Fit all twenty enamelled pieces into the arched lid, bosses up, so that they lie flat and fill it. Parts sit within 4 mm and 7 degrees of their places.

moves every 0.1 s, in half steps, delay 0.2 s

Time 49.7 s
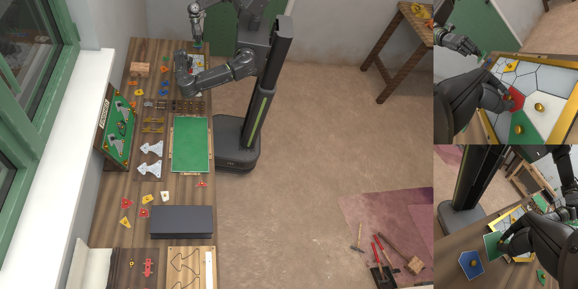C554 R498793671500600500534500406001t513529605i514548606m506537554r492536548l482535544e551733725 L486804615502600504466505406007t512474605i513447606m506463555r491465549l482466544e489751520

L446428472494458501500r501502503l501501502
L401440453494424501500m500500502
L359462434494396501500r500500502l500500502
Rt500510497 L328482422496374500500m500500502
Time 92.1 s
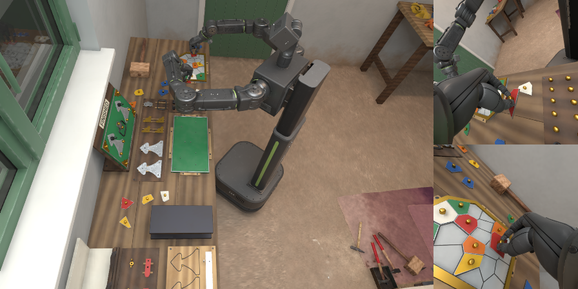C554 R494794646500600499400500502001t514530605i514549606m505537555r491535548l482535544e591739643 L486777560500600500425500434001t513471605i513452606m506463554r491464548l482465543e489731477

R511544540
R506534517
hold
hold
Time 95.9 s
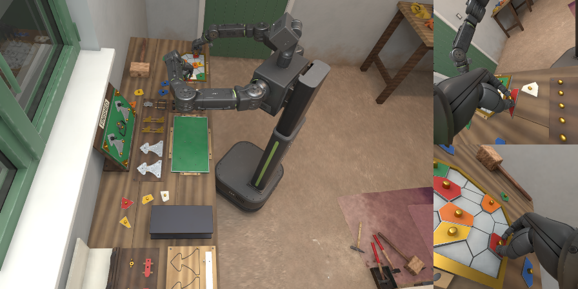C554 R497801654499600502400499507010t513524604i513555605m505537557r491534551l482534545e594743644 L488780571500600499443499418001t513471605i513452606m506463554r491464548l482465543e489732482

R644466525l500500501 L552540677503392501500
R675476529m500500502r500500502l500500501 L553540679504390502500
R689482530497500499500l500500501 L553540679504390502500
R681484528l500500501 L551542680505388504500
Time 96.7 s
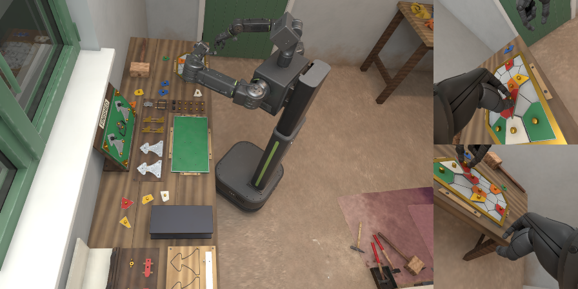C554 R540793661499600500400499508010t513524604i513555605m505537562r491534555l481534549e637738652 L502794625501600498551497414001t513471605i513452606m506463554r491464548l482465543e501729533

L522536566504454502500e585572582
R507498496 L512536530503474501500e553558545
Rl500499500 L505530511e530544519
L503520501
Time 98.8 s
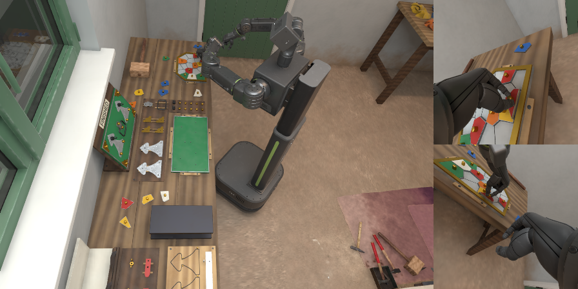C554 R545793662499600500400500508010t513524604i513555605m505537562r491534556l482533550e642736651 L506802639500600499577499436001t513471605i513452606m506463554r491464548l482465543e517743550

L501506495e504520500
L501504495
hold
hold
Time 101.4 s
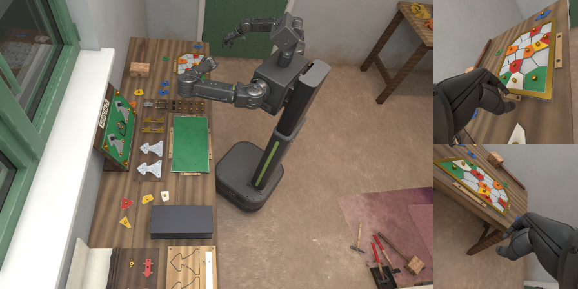C554 R545793662499600500400499508010t513524604i513555605m505537562r491534556l482533550e642736651 L497797580499600501576501435010t512477605i513444606m505464562r491466555l482467550e488734496

L476500292
L476502292
L475500293497502499500
L475500293497502499500
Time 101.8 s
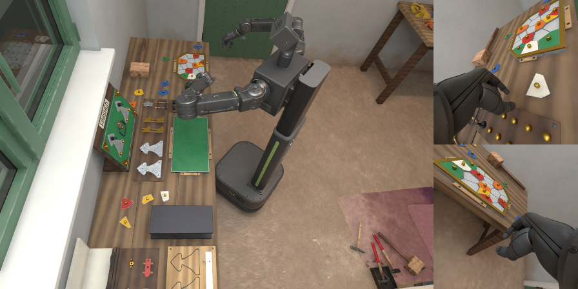C554 R545793662499600500400499508010t513524604i513555605m505537562r491534556l482533550e642736651 L493797548499600501574501433010t512477605i513444606m506464562r491466555l482467550e494734460

L475500293
L475500293499502498500e701504338
L476500295500502500500
L476500295500502500500
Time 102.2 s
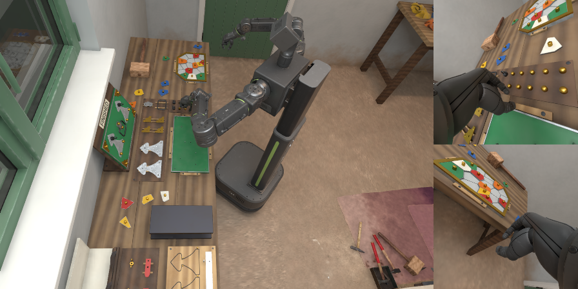C554 R545793662499600500400500508010t513524604i513555605m505537562r491534556l482533550e641736651 L488797513500600500573500432010t512477605i513444606m506464562r491466555l482467550e520734429

L474500296e669464439
Re498502501 L473498294498502501500e640456461
L473496294e618466478
L472496292499504503500e599490486
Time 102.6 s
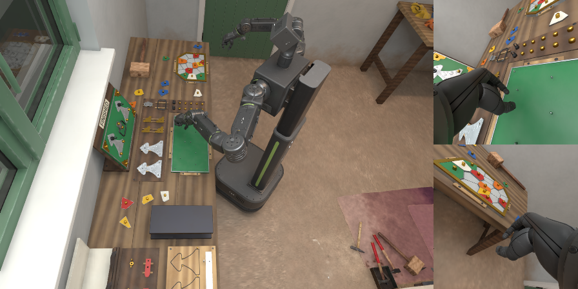C554 R545793662499600500400500508010t513524604i513555605m505537562r491534556l482533550e641736651 L484798481501600501573500431010t513477605i513444606m506464562r491466555l482467550e548730416

L471496295e579518492
L471496295499504503500e556540496
L474498296
L475498297500504500500
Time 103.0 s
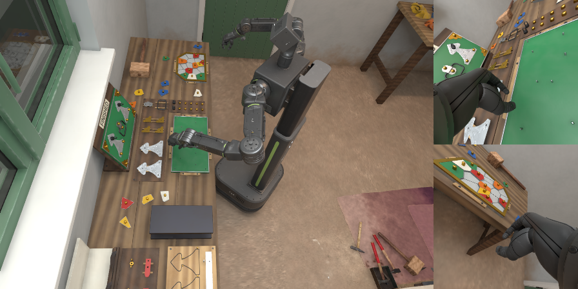C554 R545793662500600500400500508010t513524604i513555605m505537562r491534556l482533550e641736651 L480797453500600500572500431010t513477605i513444606m506464562r491466555l482467550e562731414

L476500299500504500500
L475500302
L478502317498504501500
L480508337
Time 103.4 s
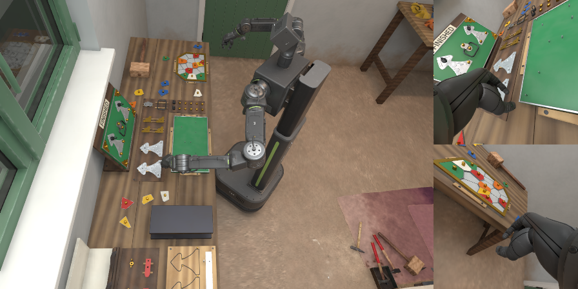C554 R545793662500600500400500508010t513524604i513555605m505537562r491534556l482533550e641736651 L475797418500600501571501430010t512477605i513444606m506464562r491466555l482467550e561738414

L486524380
L491542424
L495552461497502499500
L498550485
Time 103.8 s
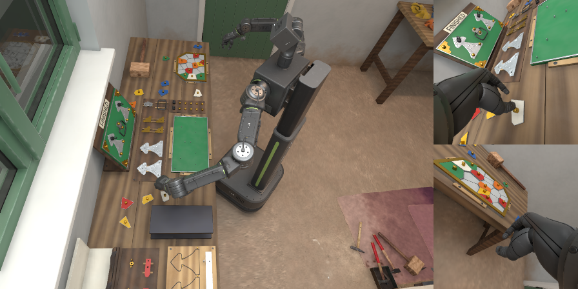C554 R545793661500600500400500508010t513524604i513555605m505537562r491534556l482533550e641736651 L473801400500600501571501429010t512477605i513444606m506464562r491466555l482467550e549742416

L500536496
hold
hold
hold
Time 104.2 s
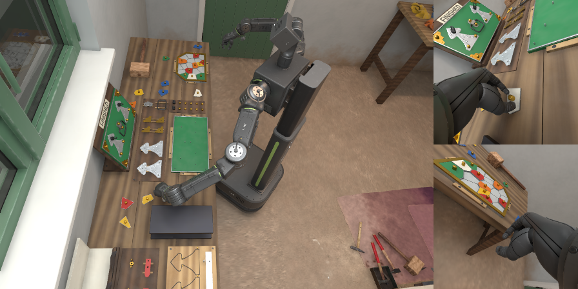C554 R545793662500600500400500508010t513524604i513555605m505537562r491534556l482533550e641736651 L472807398500600501570501429010t513477605i513444606m506464562r491466555l482467550e546745418

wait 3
L504498502
hold
L504498502
hold
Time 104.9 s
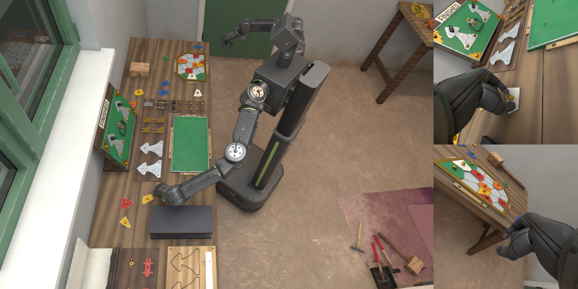C554 R545793662500600500400500508010t513524604i513555605m505537562r491534556l482533550e641736651 L472808398500600500570500429010t513477605i513444606m506464562r491466555l482467550e546745418

hold
Lt500496500i500505500
Lt500494500i501507500
L503498501t500494500i501508500
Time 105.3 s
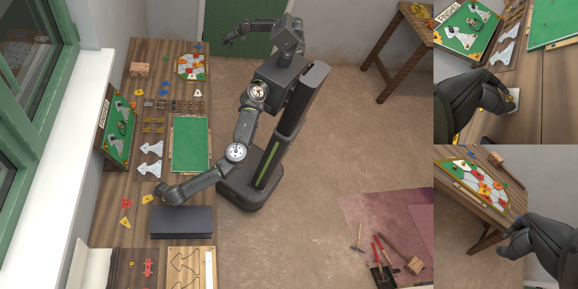C554 R545793662500600500400500508010t513524604i513555605m505537562r491534556l482533550e641736651 L472808398500600500570500429009t513476605i513445606m506464562r491466555l482467550e546745418

Lt500494499i501508499
Li501507499
Lt501494498i501507498
L503496501t501491497i502509497m500500498r500500497l501500498
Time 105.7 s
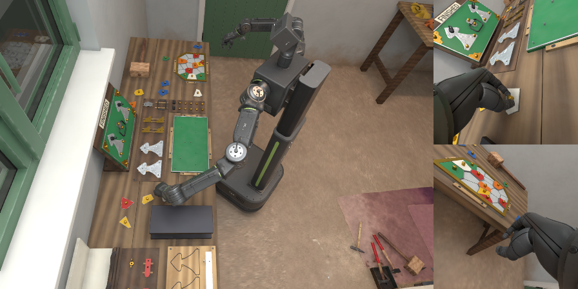C554 R545793662500600500400500508010t513524604i513555605m505537562r491534556l482533550e641736651 L472808398500600500570500429001t512472605i513451606m506464562r491466555l482467550e546745418

L502478503m500500497
L502456508t501490497i502509497
L503430528i501510497m500500497r500500498l500500498
L505414558500498500500
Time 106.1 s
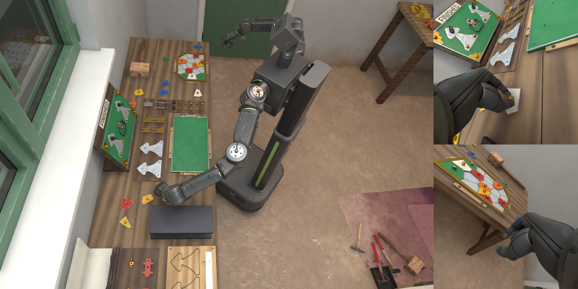C554 R545793662500600500400500508010t513524604i513555605m505537562r491534556l482533550e641736651 L472805398500600500570500429001t513471605i514452606m506464559r492466553l482467548e547744417

L505424605m500500497r500500498l500500498
L507444646500496500500
L506470679500496500500m500500498r500500498l501499498
L507486697503494501500
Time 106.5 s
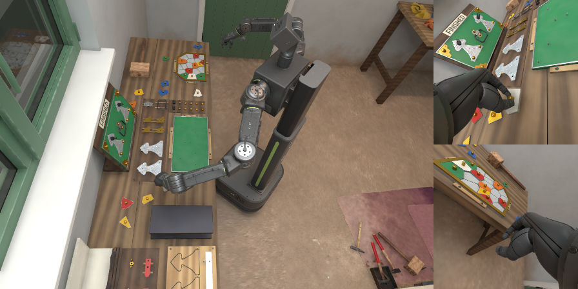C554 R545793662500600500400500508010t513524604i513555605m505537562r491534556l482533550e641736651 L472793414500600499571499430001t513471605i514452606m506464556r492466551l482467546e556738415

L507494704503494501500
L507498709m500499499r500499499l500499499
L507498709503496501500
L508500710503496501500
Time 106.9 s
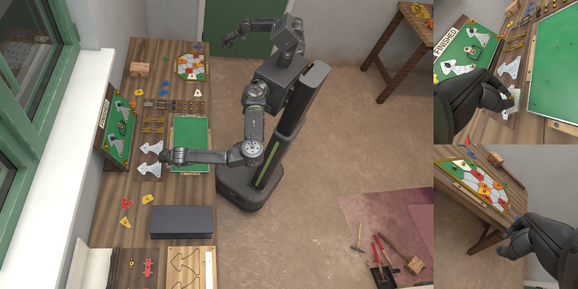C554 R545793662500600500400500508010t513524604i513555605m505537562r491534556l482533550e641736651 L473792441500600498573499432001t513471605i514452606m506464555r492466550l483466545e559731414

L508500710504494500500e413468515
L508500710m500500499r500499499e395496524
L508498710505496501500
L507498709504494502500
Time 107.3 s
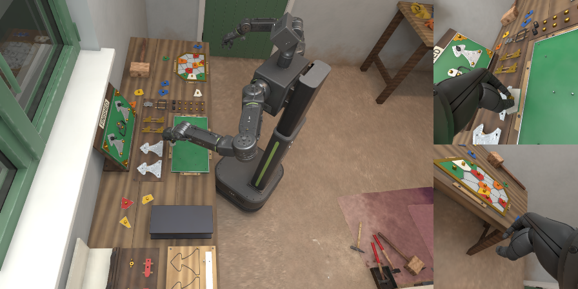C554 R545793662500600500400500508010t513524604i513555605m505537562r491534556l482533550e641736651 L474792473501600499575498434001t513471605i514452606m506463555r492465549l482465544e547725416

L506496707
L505498705503492501500
L505496705e335536614
L505496705503494501500e338532638
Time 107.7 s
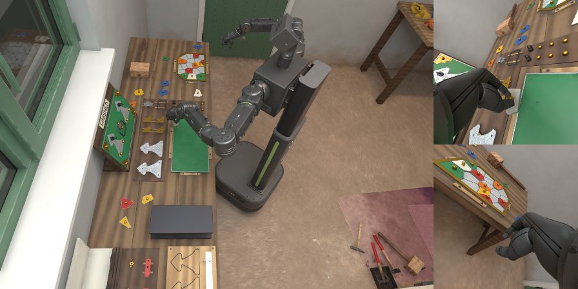C554 R545793662500600500400500508010t513524604i513555605m505537562r491534556l482533550e641737651 L474792505501600499577499436001t513471605i514452606m506463554r492464548l482465544e525731425

L505496705501494502500e350528661
L507496704501494502500e368528679
L507496704501494502500e389526694
L507498704501494502500e411520704
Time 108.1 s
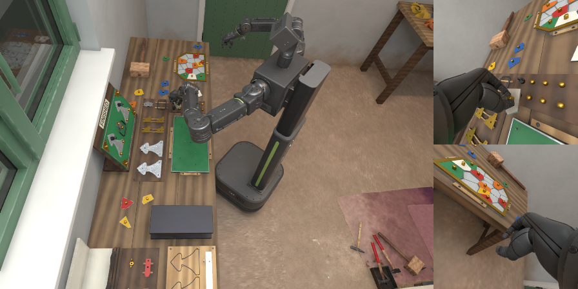C554 R545793662500600500400500508010t513524604i513555605m505537562r491534556l482533550e641736651 L475792541501600499579499438001t513471605i514452606m506463554r492464548l482465544e501736448

L507498704501494502500e435520708
L507498704501494502500e458516708
L507498704503494501500e481516708
L507498704503494501500e503510709
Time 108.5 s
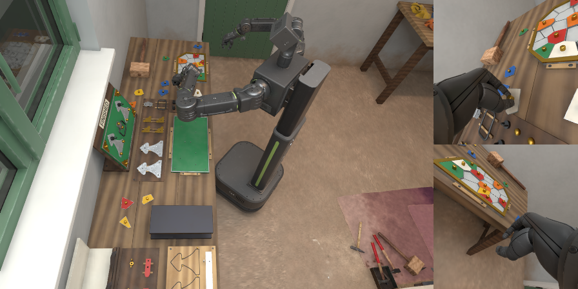C554 R545793662500600500400500508010t513524604i513555605m505537562r491534556l482533550e642736651 L476792569500600499580499441001t513471605i514452606m506463554r492464548l482465544e489739479

L506498702503494501500e524508705
L505498701501494502500e548510705
L505500685501494502500e564510690
L505506663e576510671
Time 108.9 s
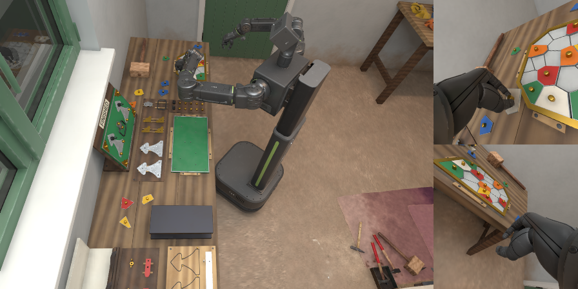C554 R545793662500600500400500508010t513524604i513555605m505537562r491534556l482533550e642736651 L477792605500600499582499443001t513471605i514452606m506463554r492464548l482465544e491740511

L503524617503496501500e569518629
L501542574e555524583
L499552536
L496552512
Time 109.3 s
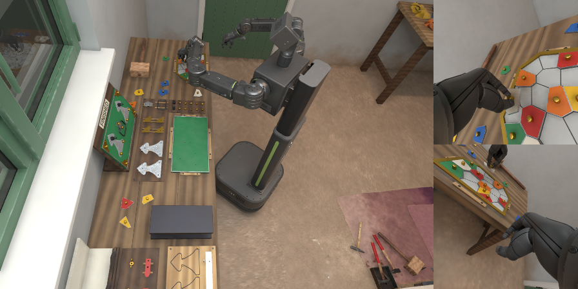C554 R545793662499600500400500508010t513524604i513555605m505537562r491534556l482533550e642736651 L478795623500600499583499445001t513471605i514452606m506463554r492464548l482465544e502742534

L496538500
Lt502493498i501507497m500500501
Lt502494499i501507498m500500502r500500501l500500501
Ll500501501
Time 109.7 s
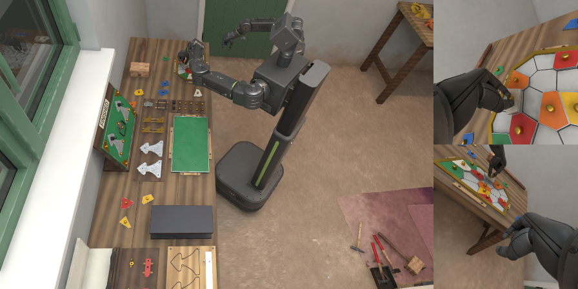C554 R545793662499600500400500507010t513524604i513555605m505537562r491534556l482533550e642736651 L477802625500600500584500445001t513471605i513452606m506463554r492464548l482465544e505746537

Lm500500502r500501502l500501502
Lt500493498
hold
hold
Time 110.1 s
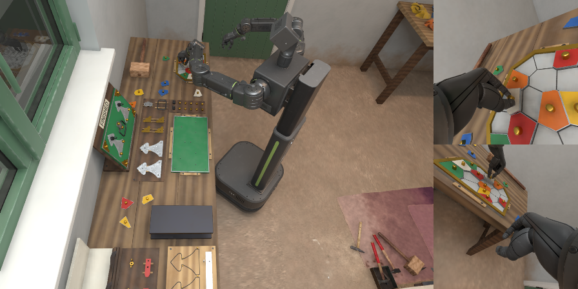C554 R545793662499600500400500508010t513524604i513555605m505537562r491534556l482533550e642736651 L477802625500600500584500445002t514472605i513452606m506463557r492465550l482466546e505746537

L499498494
hold
L499498494
hold
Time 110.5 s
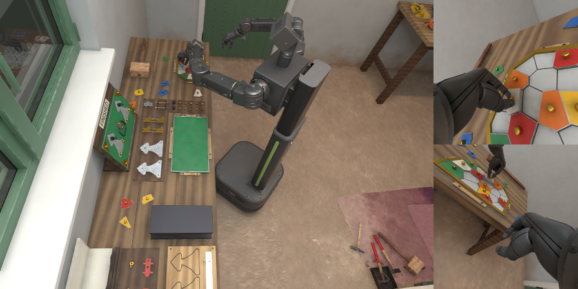C554 R545793662499600500400500508010t513524604i513555605m505537562r491534556l482533550e642736651 L477802625500600500584500445001t513471605i513452606m506463557r492465550l482466546e504746536

hold
L500498496502506503500
L498500497504512507500
L498502497
L500504496505508504500
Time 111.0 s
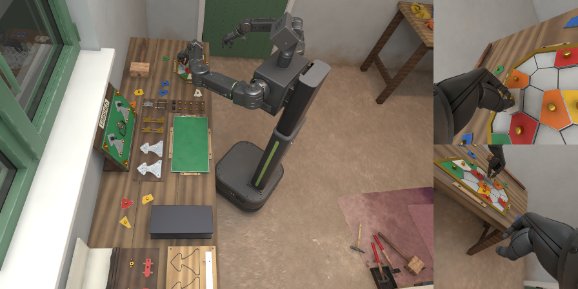C554 R545793662499600500400499508010t513524604i513555605m505537562r491534556l482533550e642736651 L477802625498600501582502442001t513471605i513452606m506463557r492465550l482466546e504746535

L500506496
L501506497
L503506501
L505504501
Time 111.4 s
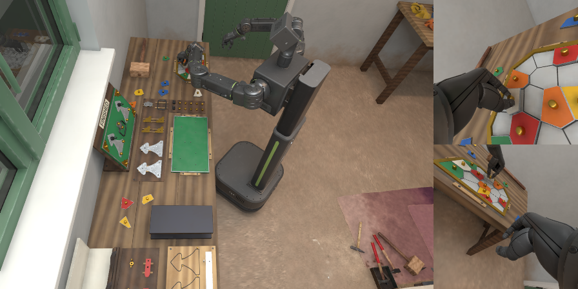C554 R545793662499600500400500508010t513524604i513555605m505537562r491534556l482533550e642736651 L476803624497600503580504440001t513471605i513452606m506463557r492465550l482466546e503747534

hold
hold
L501500497
hold
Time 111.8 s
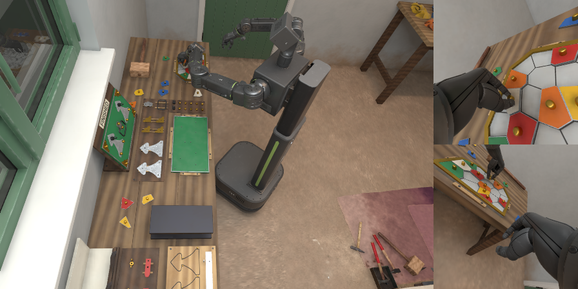C554 R545793662499600500400500508010t513524604i513555605m505537562r491534556l482533550e642736651 L477804625497600503580504440001t513471605i513452606m506463557r492465550l482466546e503747535

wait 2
R501486497500508500500 Lt500495499i501505498
R501470497500518500500 L501500497t500498500i500502500
R501436497502540499500 Lt500501500i500499500
R501410497502556499500 Lt500501500i500499500
R501410497500556500500 Lt500502499i500499499
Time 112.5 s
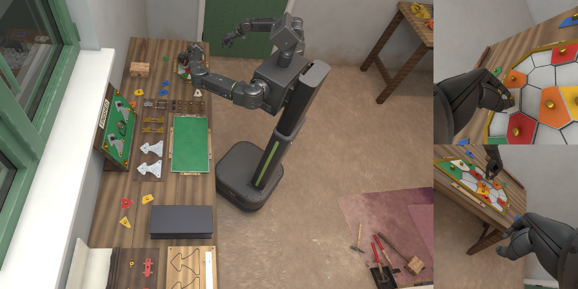C554 R545791662500600499401500513010t513524604i513555605m505537562r491534556l482533550e642735651 L477804625497600503580504440002t513472605i513451607m506463557r492465550l482466546e504748535

R501428497500546500500 L502496496t500502500i499496500
R501456497 L502482496497500499500t500505499i498489499m500500501r500500501l500500501
L503462493t500506499i499486498m500500503r500500502
L510432482496504498500t500503500i500493498m500501504r500500503l500501503
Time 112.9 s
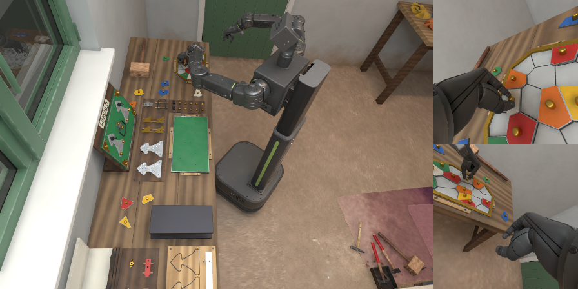C554 R545777662500600500409500541010t513524604i513555605m505537562r491534556l482533550e643732651 L477804625497600503580504440006t513475605i513450607m506463557r492465551l482466546e504747535

L522408463498508497500t500499500i500499499r500500502e464448461
L540398436497514495500m499500503r500500502
L555396413497520495500r500500502l500500502
L562406402496522498500e451440404
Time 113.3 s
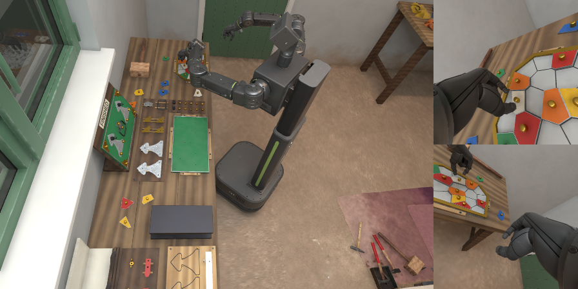C554 R546777662500600499409500542010t513524604i513555605m505537562r491534556l482533550e642732651 L479794622498600502579502439012t513478605i513443605m506464560r492465553l482467549e499741529

L561418404497522499500i500501500m500500501e458436408
L548440424497518499500r500501501e475446431
L534462449
hold
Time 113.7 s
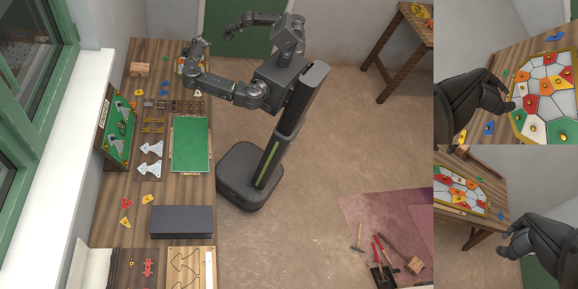C554 R545776662500600500409500542010t513524604i513555605m505537562r491534556l482533550e642731651 L487780609499600501572502430010t513476605i513444605m505463562r492466555l482467550e492732515

L508492486
L503496493499502498500
hold
hold
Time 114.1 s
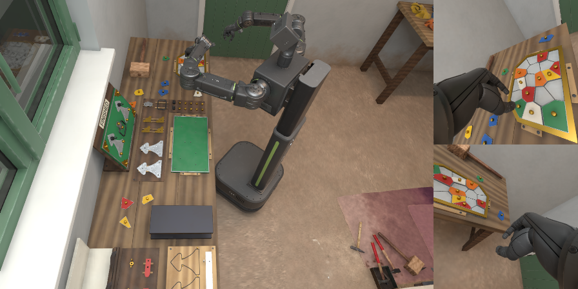C554 R545777662500600500409500542010t513524604i513555605m505537562r491534556l482533550e642731651 L491777604500600500569500428010t513476605i513444605m505464562r492466556l482467550e491730512

hold
hold
B500503504
B499508510
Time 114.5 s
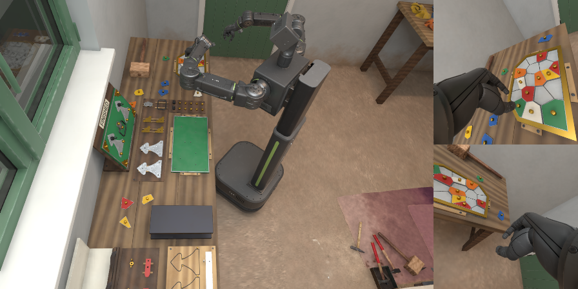C554 R545776662500600500409500542010t513524604i513555605m505537562r491534556l482533550e642731651 L491776604500600500569500427010t513476605i513444605m505464562r492466556l482467550e491730512

B498515518
B497521526
B496526535
B496532542
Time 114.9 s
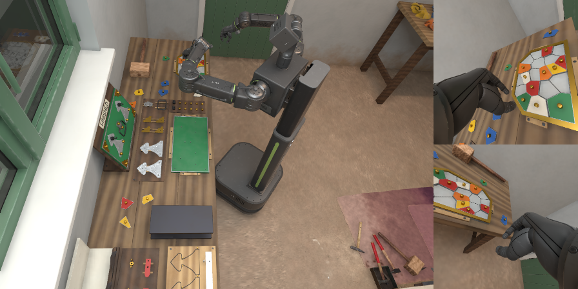C554 R534777652500600499407500537010t513524604i513555605m505537562r491534556l482533550e634731648 L483777591500600500573500432010t513476605i513444605m505464562r492466556l482467550e489730502

B495537548
B494542554
B492547561
B491551567
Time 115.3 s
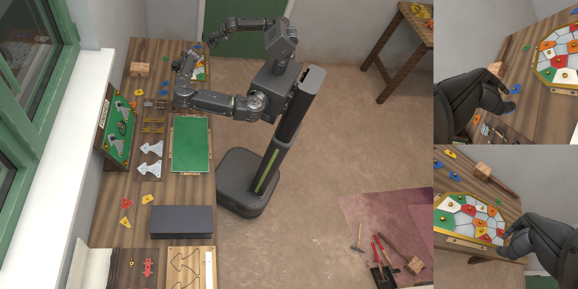C554 R513777630500600499403500525010t513524604i513555605m505537562r491534556l482533550e610731637 L469777563500600500581500441010t513476605i513444605m505464562r492466556l482467550e486730472

B490555572
B490558576
B489561580
B488563583
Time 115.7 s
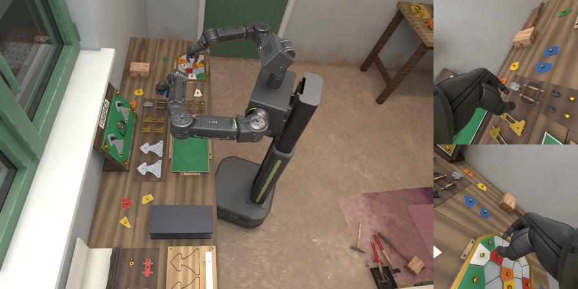C554 R480776581500600500400500502010t513524604i513555605m505537562r491534556l482533550e578731614 L453777506500600500592500461010t513476605i513444605m505464562r492466556l482467550e489730428

B488565585
B488567586
B488567588
B487567588
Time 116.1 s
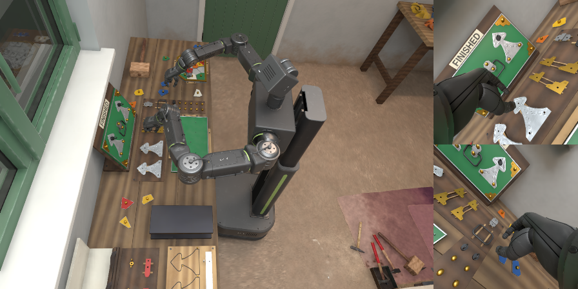C554 R461777530500600500402500481010t513524604i513555605m505537562r491534556l482533550e546731578 L451777451500600500598500482010t513476605i513444605m505464562r492466556l482467550e505730377

B487567588
B488566586
B488565585
B489563582
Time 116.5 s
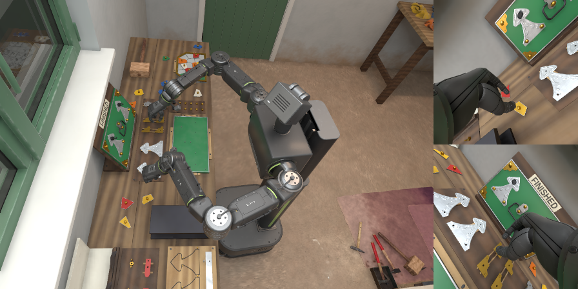C554 R453776466500600500410500457010t513524604i513555605m505537562r491534556l482533550e523731534 L463777387500600500600500507010t513476605i513444605m505464562r492466556l482467550e534729329

B489560578
B490556574
B490553570
B492550565
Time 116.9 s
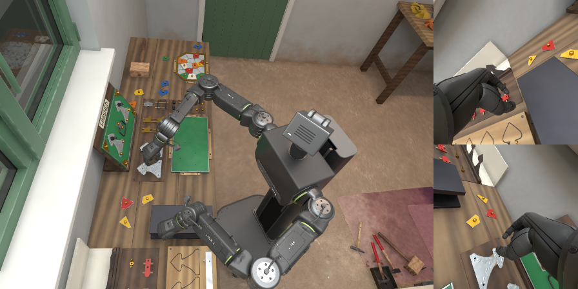C554 R460776408500600500422500438010t513524604i513555605m505537562r491534556l482533550e512731491 L487777334500600500596500529010t513476605i513444605m505464562r492466556l482467550e569730294

B493545559
B494540552
B495535546
B496530538
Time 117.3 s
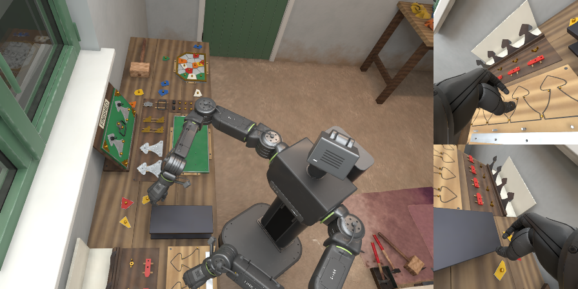C554 R475776363500600500435500424010t513524604i513555605m505537562r491534556l482533550e511731457 L516777294500600500588500547010t513476605i513444605m505464562r492466556l482467550e601730272

B497524531
B497518523
B498512516
B499506508
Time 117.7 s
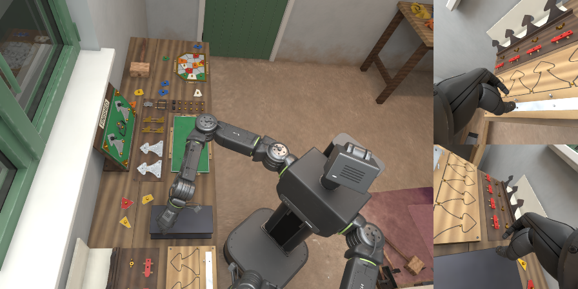C554 R484776345500600500441500419010t513524604i513555605m505537562r491534556l482533550e513731438 L530777280500600500584500554010t513476605i513444605m505464562r492466556l482467550e620730263

hold
hold
hold
hold
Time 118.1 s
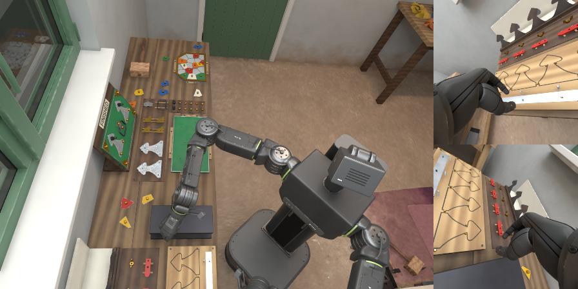C554 R485776342500600500442500418010t513524604i513555605m505537562r491534556l482533550e513731436 L533777278500600500584500555010t513476605i513444605m505464562r492466556l482467550e623730262

hold
R497500502500506500500
R482504509500516500500
R448514522500542500500
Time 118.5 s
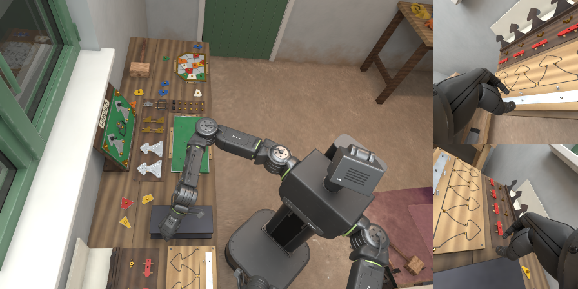C554 R485777342500600500441500419010t513524604i513555605m505537562r491534556l482533550e513731436 L533777278500600500584500555010t513476605i513444605m505464562r492466556l482467550e623730262

R412524537501570502500
R375536553501598502500
R349544564501620502500
R333548571499632503500e481514434
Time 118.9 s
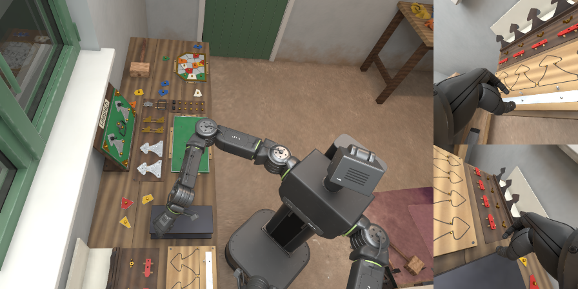C554 R471781348501600500416501445010t513524604i513555605m505537562r491534556l482533550e513733435 L533776278500600500584500555010t513476605i513444605m505464562r492466556l482467550e623730262

R329550573499636503500
R339554570500628504500
R358562563502614503500
R397578546502586503500
